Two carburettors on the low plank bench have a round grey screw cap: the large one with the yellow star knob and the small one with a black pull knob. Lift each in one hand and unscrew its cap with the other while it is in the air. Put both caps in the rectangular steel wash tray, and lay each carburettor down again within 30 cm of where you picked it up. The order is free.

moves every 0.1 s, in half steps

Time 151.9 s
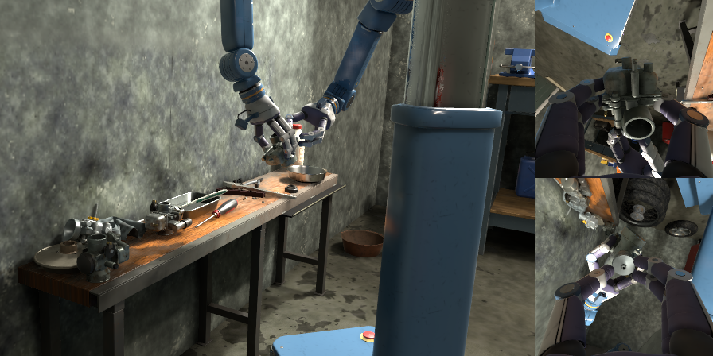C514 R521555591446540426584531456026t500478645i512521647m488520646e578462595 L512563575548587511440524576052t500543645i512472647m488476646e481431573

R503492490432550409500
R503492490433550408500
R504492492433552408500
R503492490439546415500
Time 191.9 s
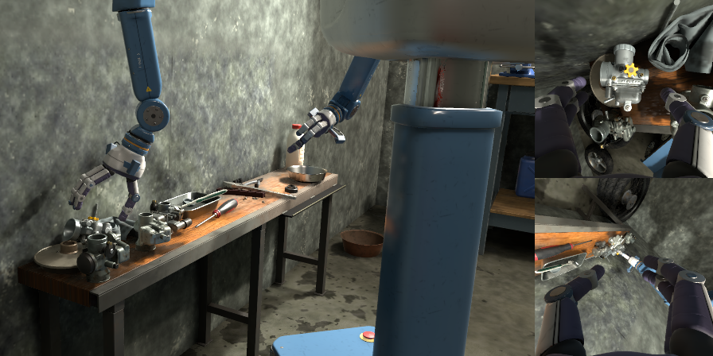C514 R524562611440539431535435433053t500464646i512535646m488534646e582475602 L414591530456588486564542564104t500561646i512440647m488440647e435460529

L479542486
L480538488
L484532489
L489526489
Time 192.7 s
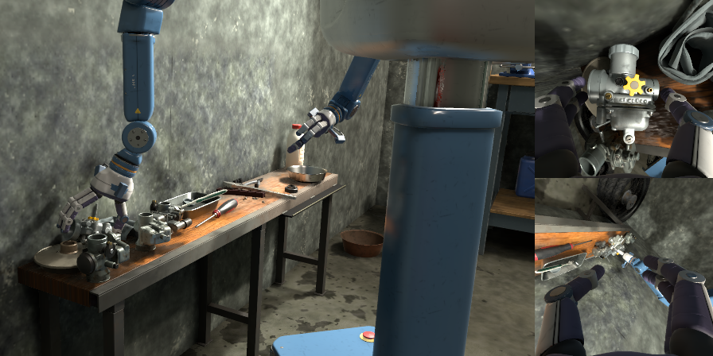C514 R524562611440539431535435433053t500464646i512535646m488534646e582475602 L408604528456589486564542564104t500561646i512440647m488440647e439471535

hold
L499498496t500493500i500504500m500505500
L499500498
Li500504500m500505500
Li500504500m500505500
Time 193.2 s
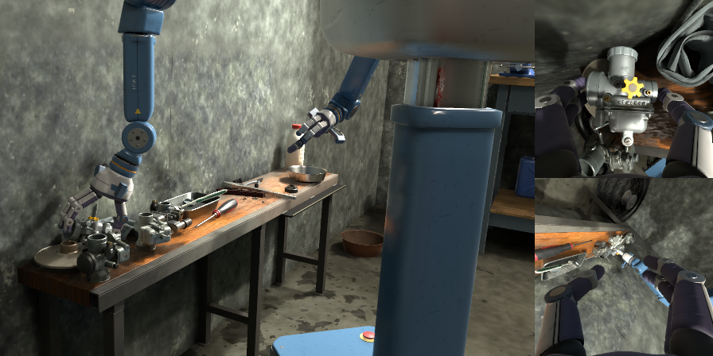C514 R524562611440539431535435433053t500464646i512535646m488534646e582475602 L408604529456589486564542564092t500555646i512445647m488446647e439471536

Li500504500m500505500
Lt500499500i500504500m500505500
Lt500498500i500504500m500505500
Lt500497500i500504500m500505500
Lt500496500i500504500m500505500
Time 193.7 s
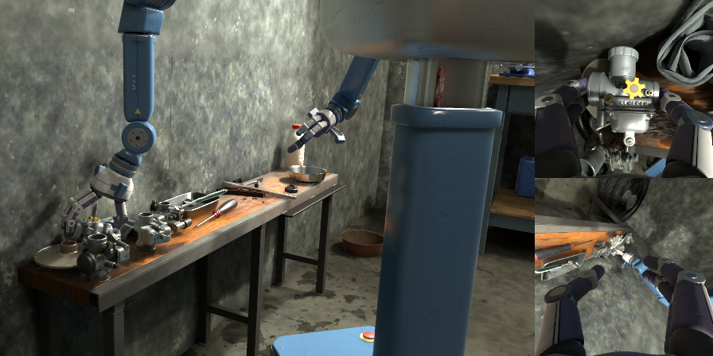C514 R524562611440539431535435433053t500464646i512535646m488534646e582475602 L408604529456589486564542564084t500552646i512450647m488453646e439471536

Lt500496500i500505500m500505500
Lt500501500i500505500m500505500
Li500505500m500505500
Li500505500m500505500
Li500505500m500505500
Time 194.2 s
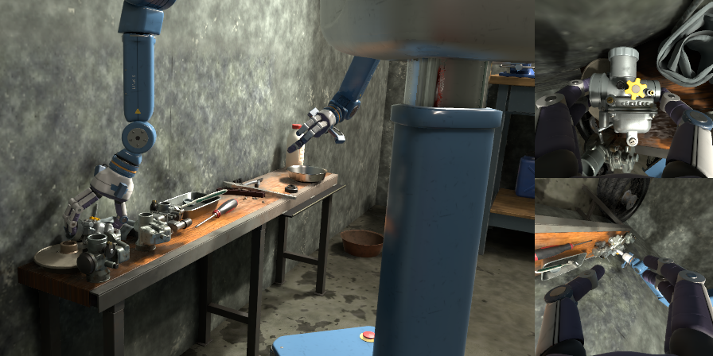C514 R524562611440539431535435433053t500464646i512535646m488534646e582475602 L408604529456589486564542564078t500553645i512457647m488459646e439471536

Li500505500m500505500
Li500505500m500505500
Li500505500m500500501
L501496494i500505500m500499500
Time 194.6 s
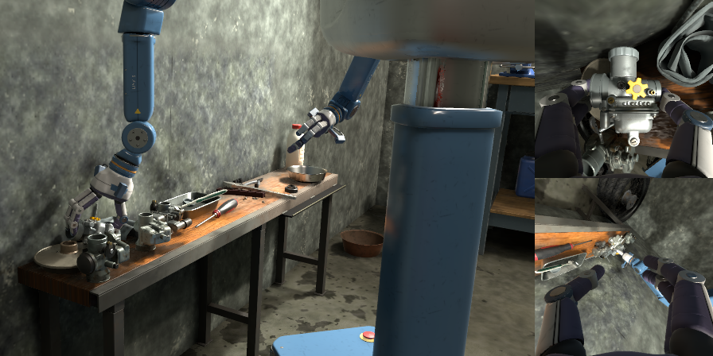C514 R524562611440539431535435433053t500464646i512535646m488534646e582475602 L408604529456589486564542564075t500554645i512461647m488462647e439471536

L502484493t500490500i500503499m500504499
L505470494t500478499i500510498m500514497
L512448496t500467496i500518496m500521495
L520430500t500466495i500521496m500523495
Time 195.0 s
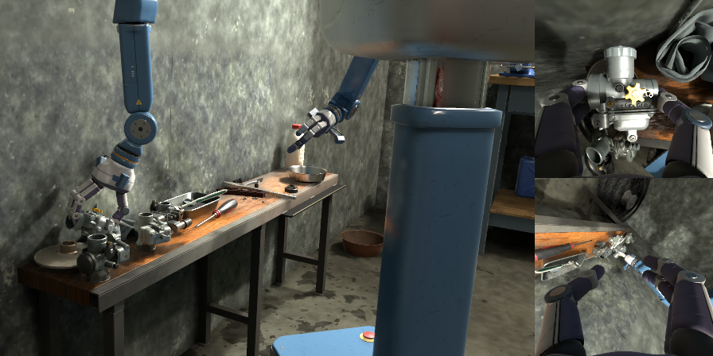C514 R523562611440539431535435433053t500464646i512535646m488534646e582475602 L409597529456589486564542564067t500549645i512464645m488465645e437466532

L533416507t500467494i500522496m500524495
L544412514498504501500
L558426526501516502500m500522496
L570442542504530502500m500521496
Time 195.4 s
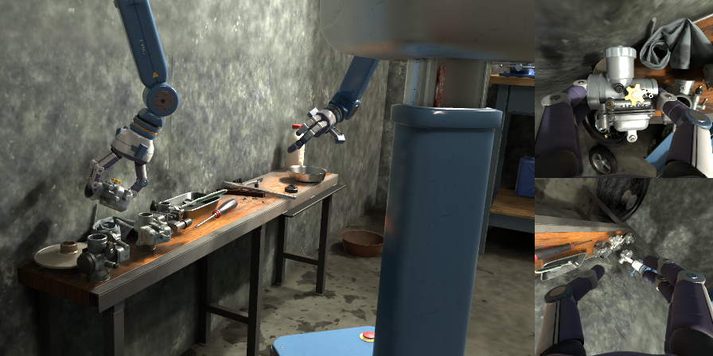C514 R523562611440539430535435433053t500464646i512535646m488534646e582475602 L418583534455589489567542561065t500548645i512465645m488467645e432453520

L581458556506542501500
L589468562510548500500
L595478563515550496500
L598486561517552489500
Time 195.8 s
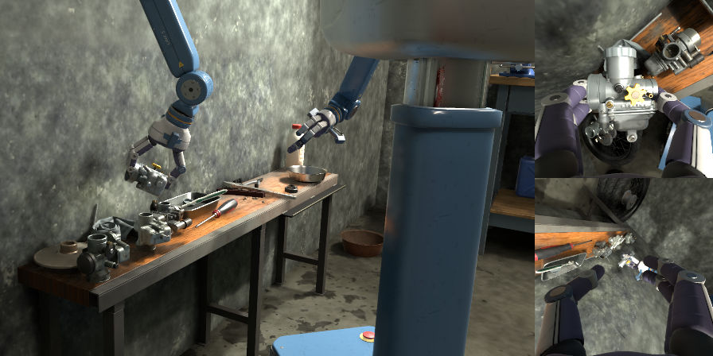C514 R523562611440539431535435433053t500464646i512535646m488534646e582475602 L438576550456589513586537536065t500548645i512466645m488467645e437448531

L598492558517552486500
L601496555519554485500
L607498556521556484500
L605498553521554484500
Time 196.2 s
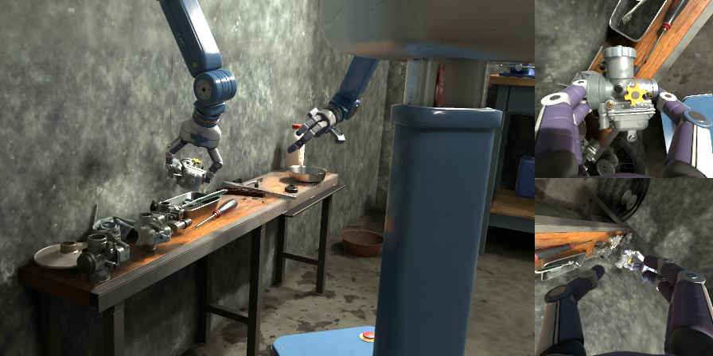C514 R523562611440539431535435433053t500464646i512535646m488534646e582475602 L460576563475589539597525505065t500548645i512465645m488467645e445449545

L606496555525554486500
L605494553527554486500
L606492554531552484500
L607492556531552481500
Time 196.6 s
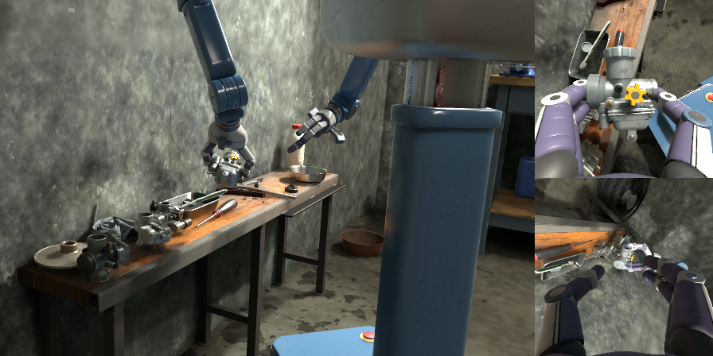C514 R523562611440539431535435433053t500464646i512535646m488534646e582475602 L482574576501580560595518473065t500548645i512465645m488467645e456453557

L603492554531550481500
L602492553531550481500
L590492544526544482500
L573494529521536484500
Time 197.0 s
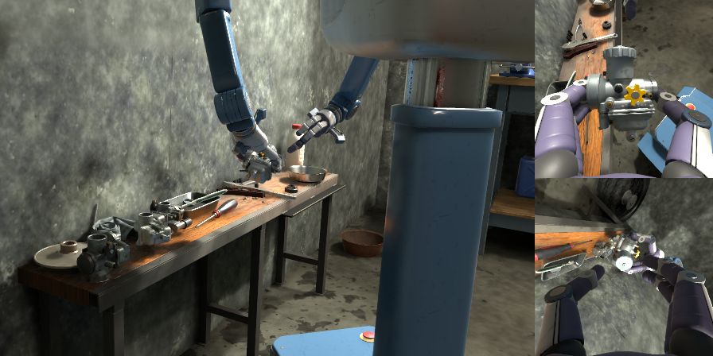C514 R524562611440539431535435433053t500464646i512535646m488534646e582475602 L499573586528567569585516450065t500548645i512466645m488467645e467458566

L546496517514524489500
L522498506506512495500
hold
L502498496502502499500
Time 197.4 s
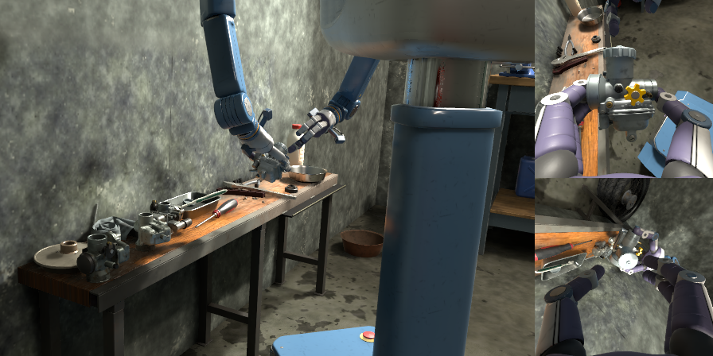C514 R523562611440539431535435433053t500464646i512535646m488534646e582475602 L506572589539561569580515442065t500548645i512466645m488467645e470460567

L502498496
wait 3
L502498496
hold
L502498496
hold
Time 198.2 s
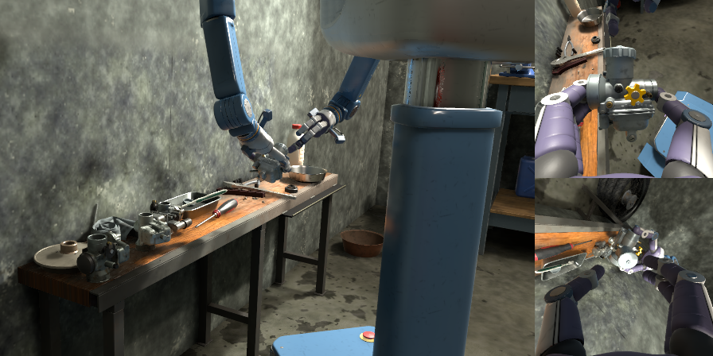C514 R524562611440539431535435433053t500464646i512535646m488534646e582475602 L506573589539560569580515442065t500548645i512466645m488467645e470461567

hold
hold
R490494480505500496500 L503498498495502504500
R477496470508498491500 L503498498492502509500
R468498462509498488500 L502496499490502510500
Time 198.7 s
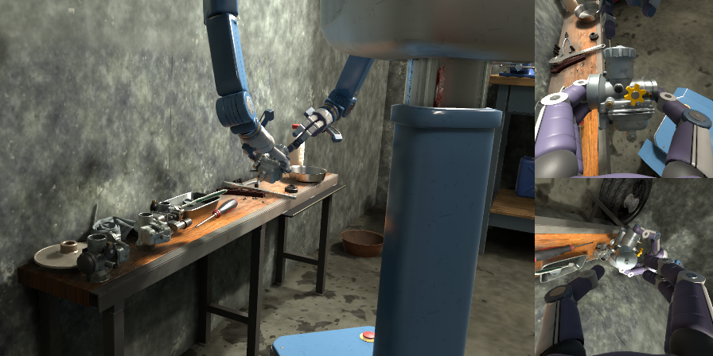C514 R521563609441543431533436431053t500464646i512535646m488534646e580472602 L506573589538564567579515440065t500548645i512466645m488467645e472459568

R468502459507498489500 L500496497490502510500
R473506462505500494500
R480510468
R485510471
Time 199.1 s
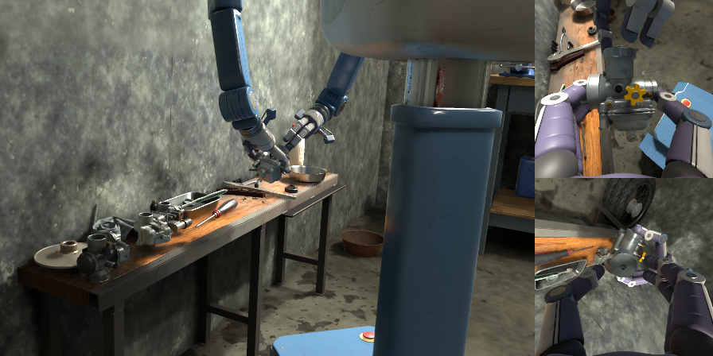C514 R515565602444548433530436429053t500464646i512535646m488534646e574469599 L506573589536568564578516439065t500548645i512466645m488467645e474456570

R490506477
R493502485
hold
Li500519497
R502494493
hold
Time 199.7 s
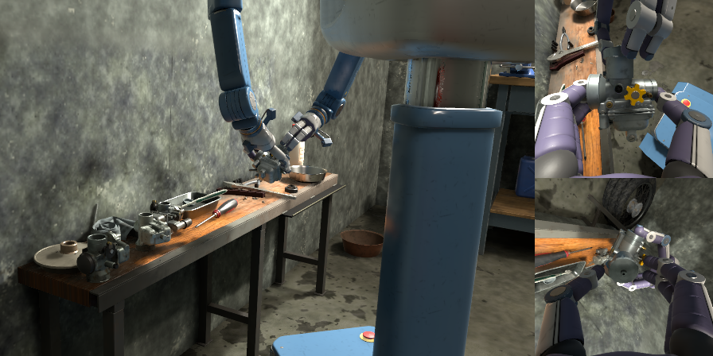C514 R513567600444548433530436429053t500464646i512535646m488534646e573470598 L506573589536568564578516439065t500548645i512465645m488467645e474456569

hold
Rt500505500i500495500m500495500
hold
Rt500505500i500495500m500495500
Rt500506500i500495500m500495500
Rt500506500i500495500m500495500
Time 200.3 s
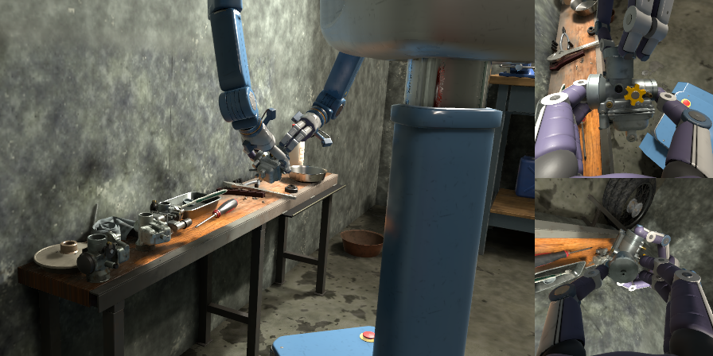C514 R513567600444548433530436429040t500471646i512528646m488528647e573470598 L506573589536568564578516439065t500548645i512465645m488467645e474456569

Rt500506500i500495500m500495500
Rt500500499i500495500m500495500
Ri500495500m500495500
Rt500508498i500497499m500496499
Rt500520494i500490497m500490497
Rt500530489i500483494m500483494
Rt500530488i500480493m500480493
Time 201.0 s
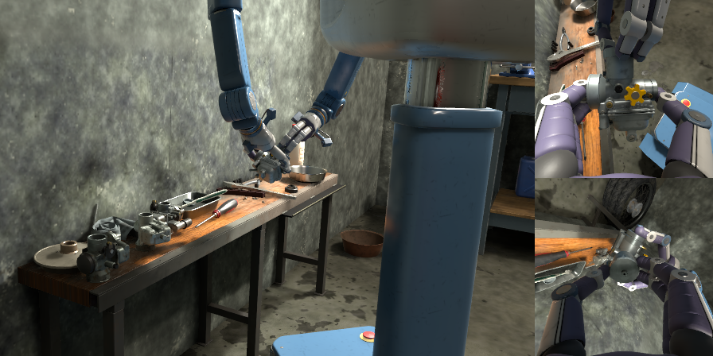C514 R513567600444548433530436429033t500474645i512524646m488524647e573470598 L506573589536568564577516439065t500548645i512466645m488467645e474456569

R502494493502498503500i500479493m500479492
R501494492509492511500
R501494492520482525500
R502494493538464549500
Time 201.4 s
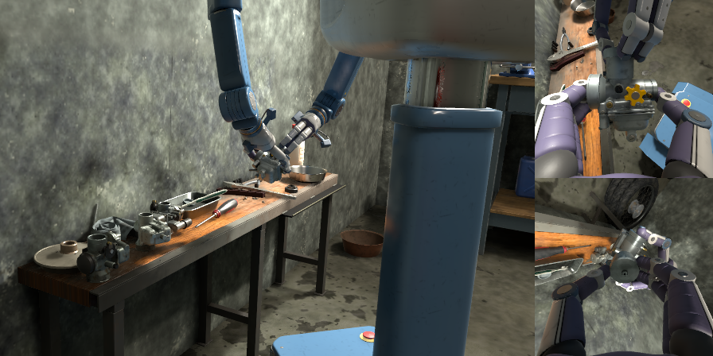C514 R513567600444548433539444427032t500475645i512524646m488524646e573470598 L506573589536568564577517439065t500548645i512466645m488467645e474456569

R502494493556450568500
R502496493564444579500
R502494493568440584500
R502494493567440582500
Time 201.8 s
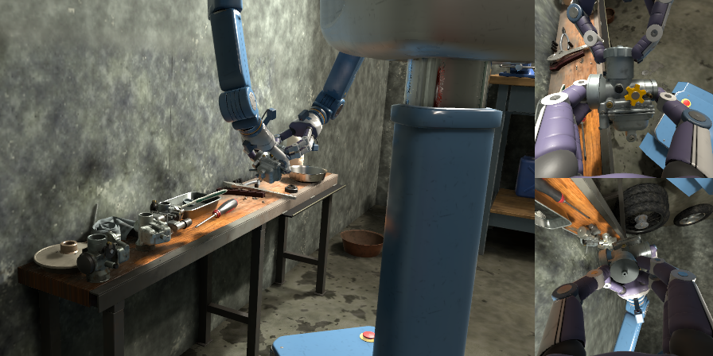C514 R513567600445548432580507441032t500475645i512524646m488524646e573471598 L506573589536568564577517439065t500548645i512466645m488467645e474456570

R501494494567442582500
R502494493565442584500
R502494493567440582500
R502494493568440584500
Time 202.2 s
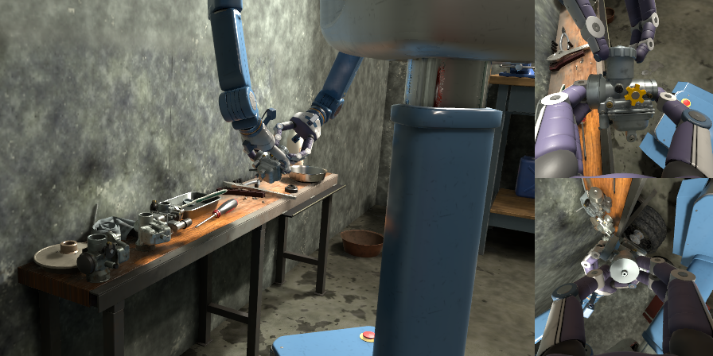C514 R513567600446548431575565486032t500475645i512524646m488524646e573471598 L506573589536568564577517439065t500548645i512466645m488467645e474456570

R499494493565442584500
R499494493565442584500
R502494493568440584500
R502494493567440582500
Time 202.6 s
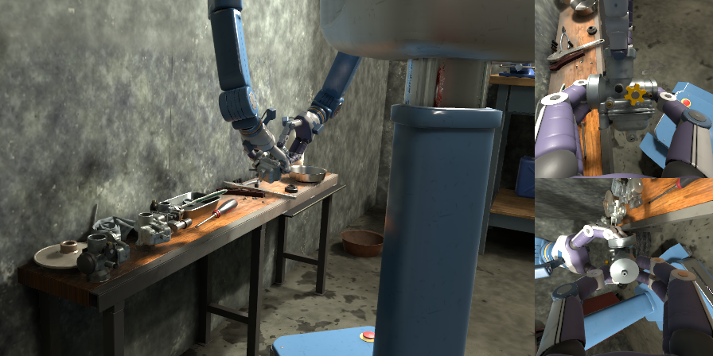C514 R513567600446550432511584553032t500475645i512524646m488524646e572470598 L506573589536568564578516439065t500548645i512466645m488467645e474456570

R501494492565440584500
R499494493565440584500
R499494493565440584500
R499494493565440584500
